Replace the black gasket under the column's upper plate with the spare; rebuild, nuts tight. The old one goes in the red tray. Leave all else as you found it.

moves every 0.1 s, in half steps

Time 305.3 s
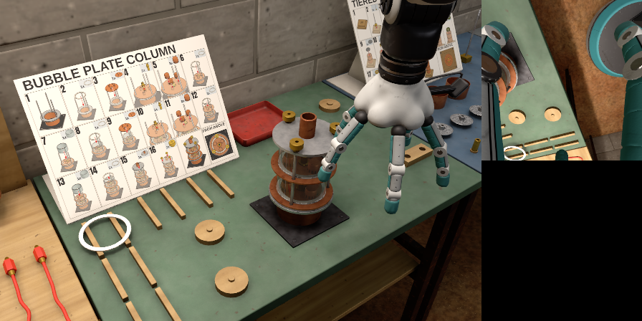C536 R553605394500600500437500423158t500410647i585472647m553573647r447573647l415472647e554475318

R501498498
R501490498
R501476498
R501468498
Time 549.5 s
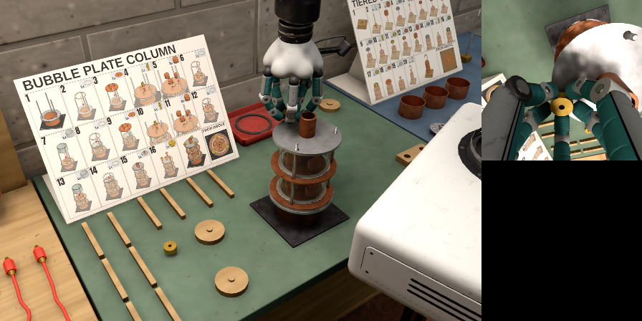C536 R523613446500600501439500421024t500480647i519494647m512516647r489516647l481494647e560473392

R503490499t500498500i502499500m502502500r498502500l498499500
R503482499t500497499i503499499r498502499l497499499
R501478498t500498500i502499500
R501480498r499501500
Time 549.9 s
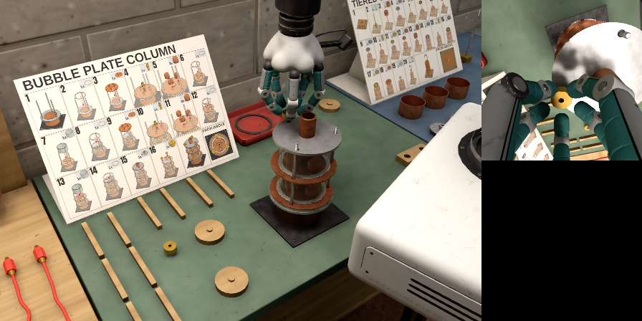C536 R523610446500600501439500421029t500477647i521493646m513518647r487518646l479494647e562472390

R503488499l499499500
R503494499
hold
hold
R502500501498482499500t500502500i498501500m498498500r501499500l502501500
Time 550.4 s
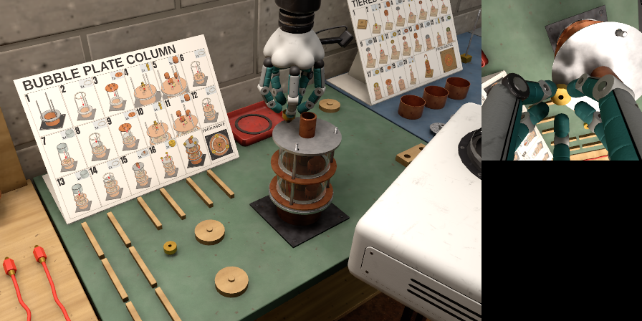C536 R523609446500600501439500421030t500477647i522493647m514518647r486518647l478493647e562471389

R502500501498462499500t500506500i495502500m496495500r503496500l505502500
R502500501499454502500l508503500
R503500499499454502500t500506500i495502500m496495499r503496500l505502500
R503500499500456500500t500505500i494502500m497495499r503496500l505502500
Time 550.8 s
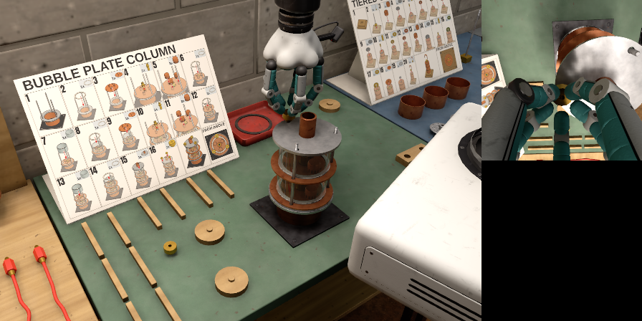C536 R523609446500600499466499406019t500483647i517495647m510514647r489515647l484495647e562471390

R503498499500456500500r503496500l504501500
R503498499500454500500t500503498i496501498m498497498r503497498l504501498
R503498499500454500500t500506496i492502495m494493495r505493495l509503495
R503498499500456500500t500501500i499500500m499500500r501499500l501500500
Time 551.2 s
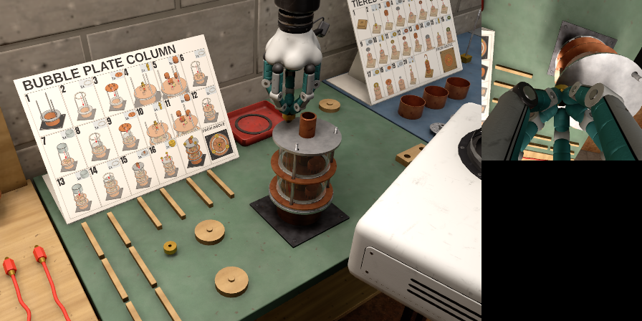C536 R523609446500600499500499400008t500488645i512496646m507509645r492511645l489497645e562471390

R503498499500456500500t500499501
R503498499499456502500
R503498499499458502500m501500501
R502498501502474501500
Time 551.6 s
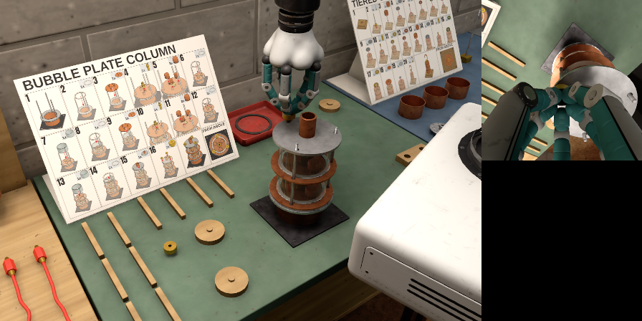C536 R523609446500600499529499404010t500487647i513496647m507510646r492511647l488496647e562471390

hold
hold
hold
R503508499
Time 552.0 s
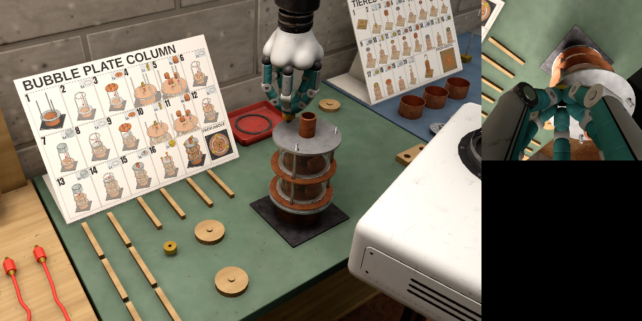C536 R522609447500600500536500407010t500487646i513496647m508510647r492511647l488496647e562471390

R503516499500508500500
R503512499500544500500
R501510498500582500500r500499500
R501510498498602499500
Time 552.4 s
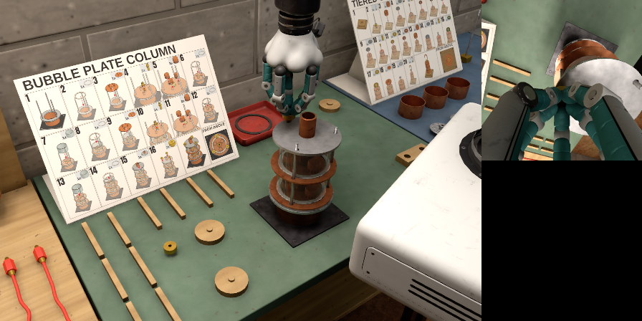C536 R523610446500600500496500400010t500487646i512495647m508510647r492511647l488496647e562472391

R501510498498606499500m500501500
R503510499500606500500r500499500
R503510499500606500500i500501500
R501510498500606500500m499501500
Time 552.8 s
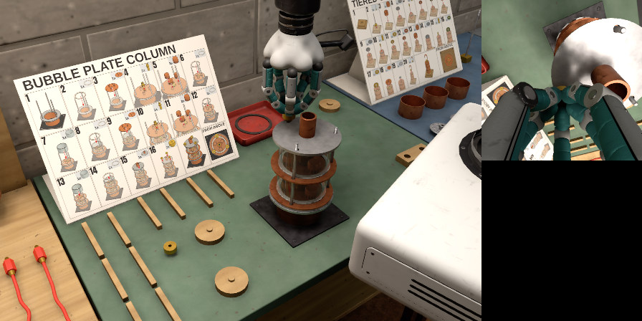C536 R523610447500600500426500433010t500487646i512495647m508510647r493511647l488496647e562472391

R501510498498606499500
R501510498498606499500
R503510499500608500500i500502500
R501510498500608500500
